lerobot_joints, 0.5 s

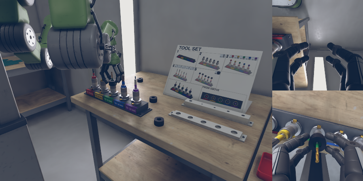R joints -42 -9 77 36 133 130 -111, 416 100 118, 0 0 -100, 26 -97 0, 35, tips 18 -26 146, 18 25 146, -18 26 147, -18 -26 147. L joints 47 -19 60 83 111 165 -29, 360 457 160, 14 0 -99, 0 100 0, 42, tips 18 29 146, 18 -29 146, -18 -29 147, -18 29 147. Torso joints 745. Base. Camera -162 -595 425, 68 63 -38, 66 -75 -4
{"right_j1.pos": -41.5, "right_j2.pos": -9.1, "right_j3.pos": 76.8, "right_j4.pos": 35.5, "right_j5.pos": 133.1, "right_j6.pos": 130.0, "right_j7.pos": -110.5, "right_grip.pos": 28, "right_thumb_x.pos": 18.4, "right_thumb_y.pos": -25.5, "right_thumb_z.pos": 146.4, "right_index_x.pos": 18.4, "right_index_y.pos": 25.2, "right_index_z.pos": 146.5, "right_middle_x.pos": -18.4, "right_middle_y.pos": 25.8, "right_middle_z.pos": 146.8, "right_ring_x.pos": -18.4, "right_ring_y.pos": -25.7, "right_ring_z.pos": 146.5, "left_j1.pos": 46.7, "left_j2.pos": -19.3, "left_j3.pos": 59.9, "left_j4.pos": 83.4, "left_j5.pos": 111.3, "left_j6.pos": 165.0, "left_j7.pos": -28.7, "left_grip.pos": 33, "left_thumb_x.pos": 18.3, "left_thumb_y.pos": 29.1, "left_thumb_z.pos": 146.3, "left_index_x.pos": 18.4, "left_index_y.pos": -29.1, "left_index_z.pos": 146.1, "left_middle_x.pos": -18.4, "left_middle_y.pos": -28.8, "left_middle_z.pos": 146.6, "left_ring_x.pos": -18.4, "left_ring_y.pos": 28.9, "left_ring_z.pos": 146.6, "t1.pos": 745.3, "forward.pos": 0.0, "left.pos": 0.0, "turn_left.pos": 0.0}

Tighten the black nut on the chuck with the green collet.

{"right_j1.pos": -41.5, "right_j2.pos": -10.2, "right_j3.pos": 83.4, "right_j4.pos": 27.1, "right_j5.pos": 136.4, "right_j6.pos": 124.7, "right_j7.pos": -161.8, "right_grip.pos": 11, "right_thumb_x.pos": 18.4, "right_thumb_y.pos": -17.5, "right_thumb_z.pos": 145.9, "right_index_x.pos": 18.4, "right_index_y.pos": 16.2, "right_index_z.pos": 146.0, "right_middle_x.pos": -18.4, "right_middle_y.pos": 16.6, "right_middle_z.pos": 146.3, "right_ring_x.pos": -18.4, "right_ring_y.pos": -16.7, "right_ring_z.pos": 146.1, "left_j1.pos": 46.7, "left_j2.pos": -19.3, "left_j3.pos": 59.9, "left_j4.pos": 83.4, "left_j5.pos": 111.3, "left_j6.pos": 165.0, "left_j7.pos": -28.7, "left_grip.pos": 34, "left_thumb_x.pos": 18.3, "left_thumb_y.pos": 29.2, "left_thumb_z.pos": 146.3, "left_index_x.pos": 18.4, "left_index_y.pos": -29.3, "left_index_z.pos": 146.1, "left_middle_x.pos": -18.4, "left_middle_y.pos": -29.1, "left_middle_z.pos": 146.6, "left_ring_x.pos": -18.4, "left_ring_y.pos": 29.2, "left_ring_z.pos": 146.6, "t1.pos": 745.3, "forward.pos": 0.0, "left.pos": 0.0, "turn_left.pos": 0.0}
